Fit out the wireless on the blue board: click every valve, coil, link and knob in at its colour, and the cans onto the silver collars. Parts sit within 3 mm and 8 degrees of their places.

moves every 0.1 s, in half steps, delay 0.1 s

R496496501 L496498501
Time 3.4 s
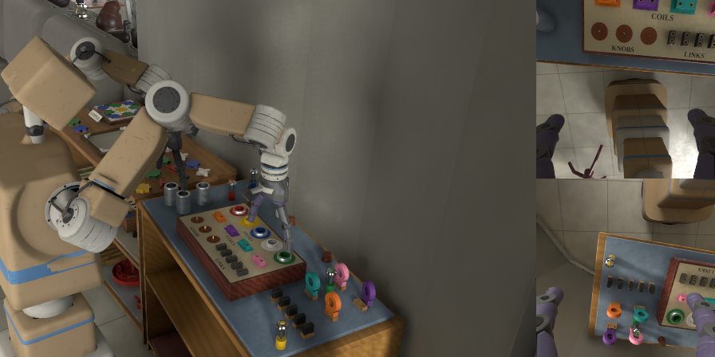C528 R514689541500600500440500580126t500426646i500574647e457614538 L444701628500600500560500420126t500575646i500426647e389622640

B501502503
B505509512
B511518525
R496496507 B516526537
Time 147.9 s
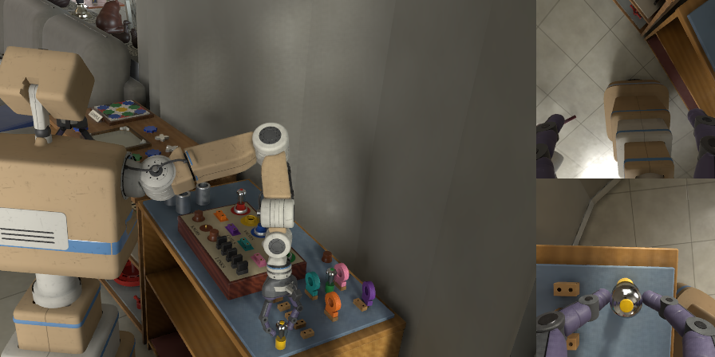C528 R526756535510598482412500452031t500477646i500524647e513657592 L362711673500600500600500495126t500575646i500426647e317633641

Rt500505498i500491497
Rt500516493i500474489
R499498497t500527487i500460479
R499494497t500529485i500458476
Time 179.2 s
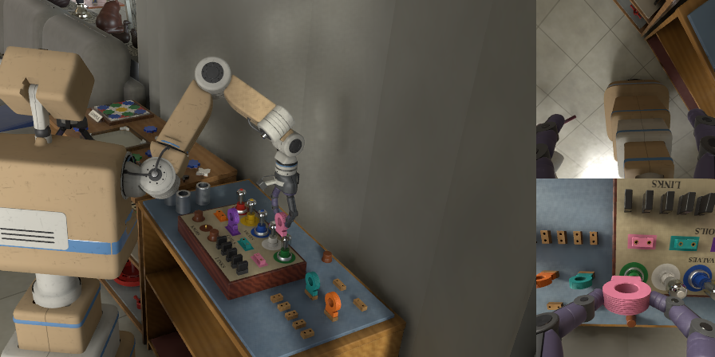C528 R523718605501600501452500588042t500472645i500530646e474623615 L362711673500600500600500495126t500575646i500426647e317633641

R440558504
R460568502
R480558498
R490538497
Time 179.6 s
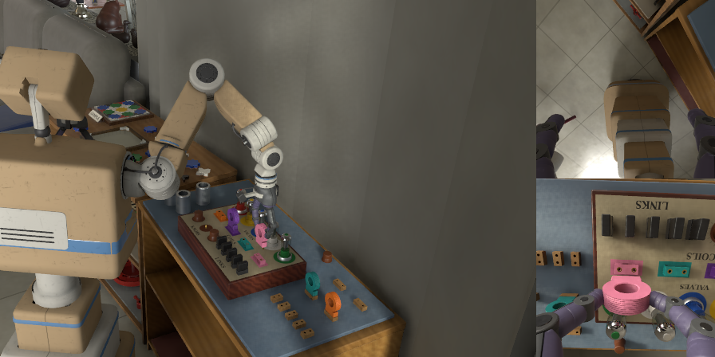C528 R511733607500600500452500588042t500472645i500530646e470628625 L362711673500600500600500495126t500575646i500426647e317633641

R497514497
R497500497
hold
hold
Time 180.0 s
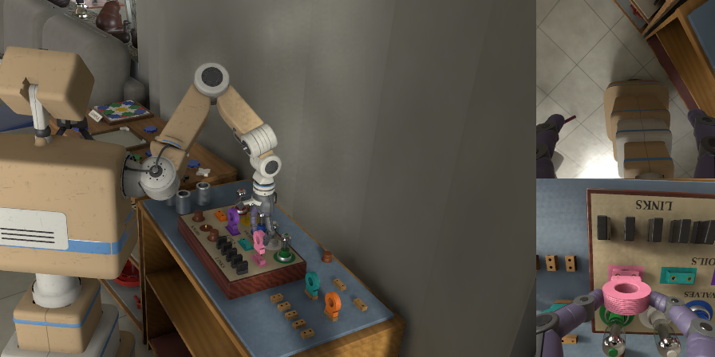C528 R511735607500600500452500588042t500472645i500530646e471630625 L362711673500600500600500495126t500575646i500426647e317633641

hold
hold
R501496498
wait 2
R498498499
hold
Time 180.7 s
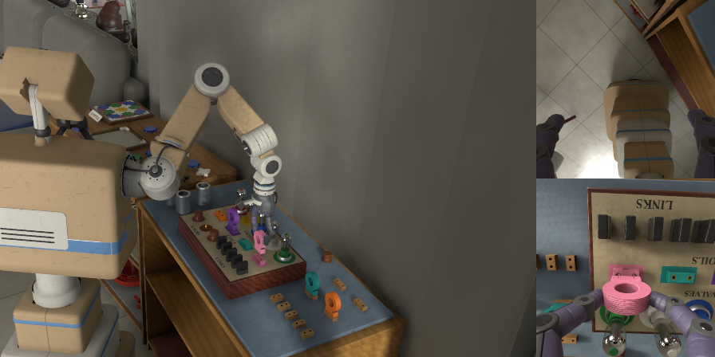C528 R511735607500600500452500588042t500472645i500530646e472630625 L362711673500600500600500495126t500575646i500426647e317633641

R499498497
R499504497
R499512497499502502500
R499518497
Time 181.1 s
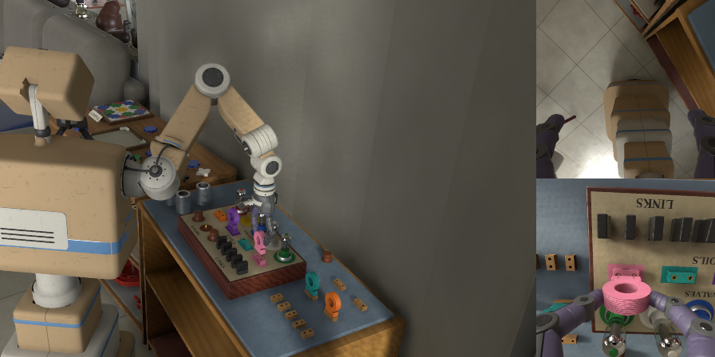C528 R511736607500600500452500588042t500472645i500530646e472630625 L362711673500600500600500495126t500575646i500426647e317633641

R498520499502500501500
R498522499
R497524497
R497522497
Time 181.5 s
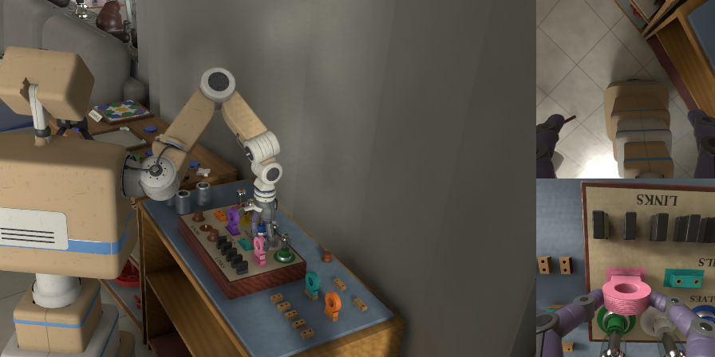C528 R511741607499600501453499588042t500471645i500530646e476634626 L362711673500600500600500495126t500575646i500426647e317633641

R498528499
R498528499
hold
hold
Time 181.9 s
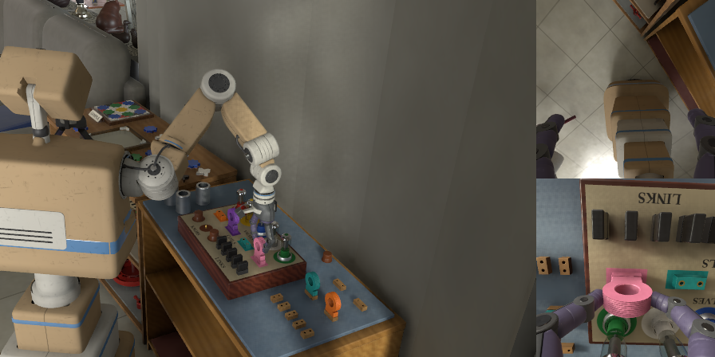C528 R511742607500600501453500588042t500472645i500531645e476635627 L361711673500600500600500495126t500575646i500426647e317633641

R498510499
R498498499
R498494499
R497494497500500500500
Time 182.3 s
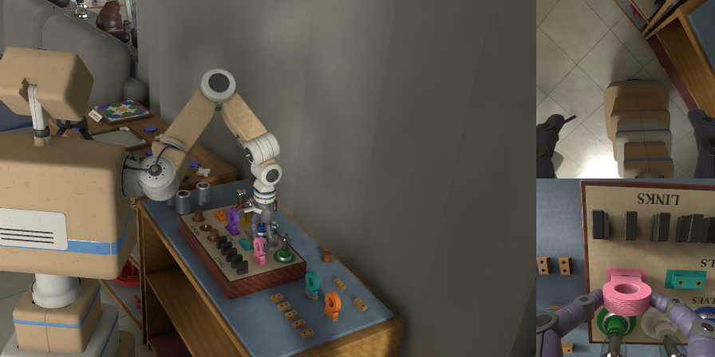C528 R511741607499600500453499588042t500472645i500530645e476634627 L362711674500600500600500495126t500575646i500426647e317633641

hold
hold
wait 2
R496494499
hold
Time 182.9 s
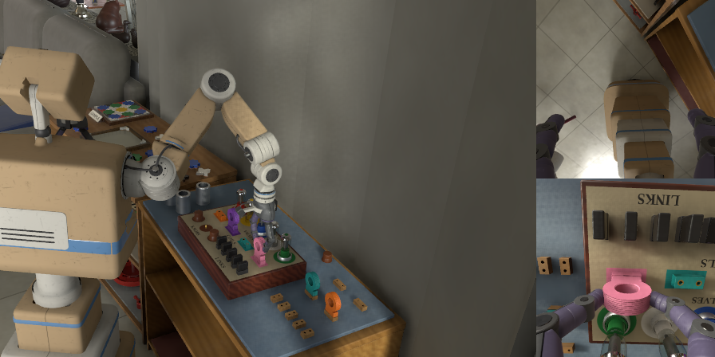C528 R511741607500600500453500588042t500472645i500530645e475634627 L362711673500600500600500495126t500575646i500426647e317633641

hold
R497498497t500524492i500465487
Rt500508498i500487497
R497494497t500499500i500501500
R497488497t500497500i500503500
R499466496t500496500i500504500
R506446494t500486500i500513500
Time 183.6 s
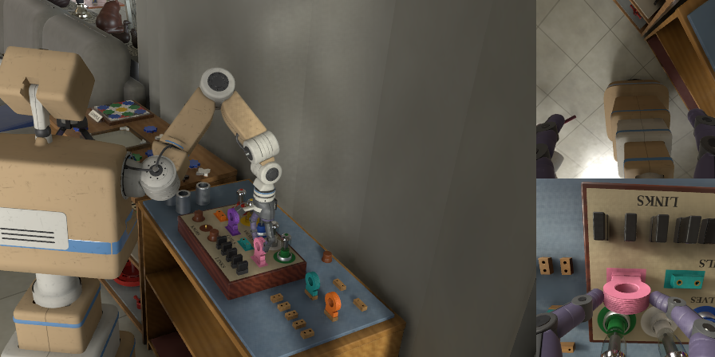C528 R511739606499600500453499588047t500469645i500533646e475634627 L362711673500600500600500495126t500575646i500426647e317633641

R533442483t500488501i500510501
R561452469500498500500
R580480461
R588506457
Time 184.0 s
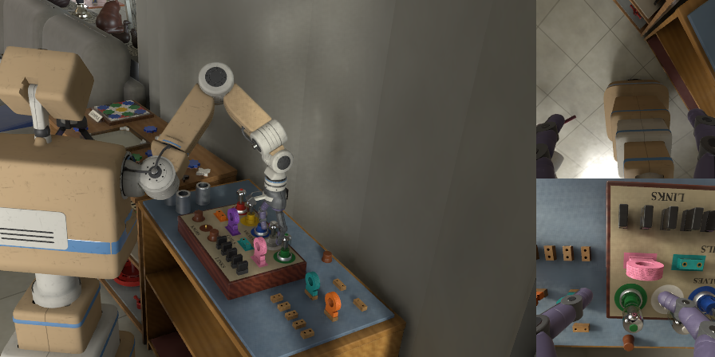C528 R523729601499600500452499588070t500456646i500543647e480629619 L362711673500600500600500495126t500575646i500426647e317633641

R586524456
R583534458
R580544461499498496500
R570552466
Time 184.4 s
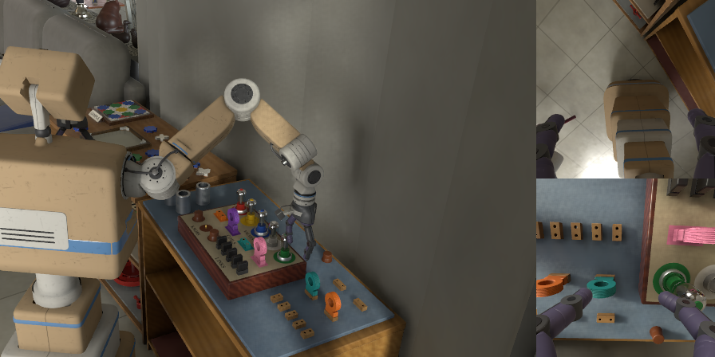C528 R540735593499600500452499588070t500456646i500543647e493635611 L362711673500600500600500495126t500575646i500426647e317633641

R548552476
R526548485
R511528493
hold
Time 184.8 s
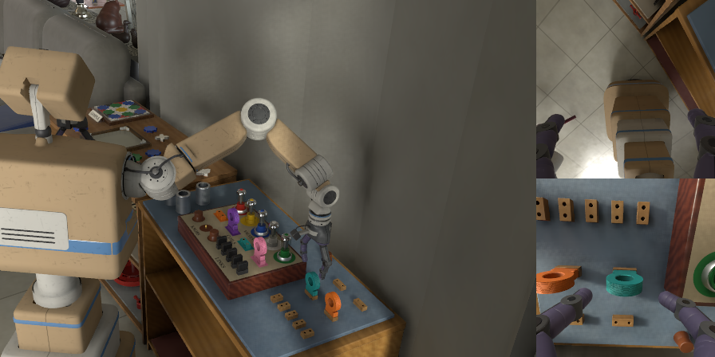C528 R549747588500600500451500587070t500456646i500543647e504645604 L362711673500600500600500495126t500575646i500426647e317633641

hold
hold
hold
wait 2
R498498499
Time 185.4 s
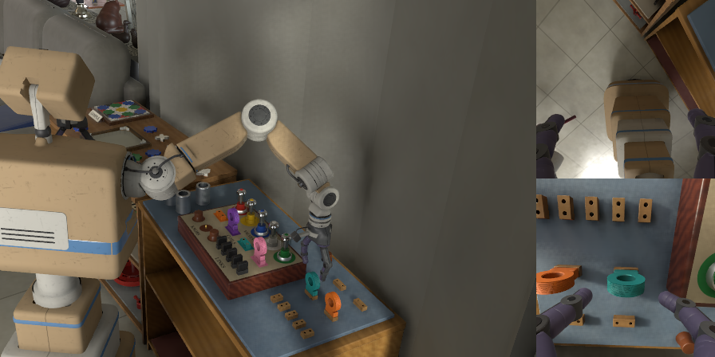C528 R549747588500600500451500587070t500456646i500543647e504645605 L362711673500600500600500495126t500575646i500426647e317633641

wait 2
R498496499
hold
R498506499t500505500i500495500
R499524497
R499534497t500505500i500495500
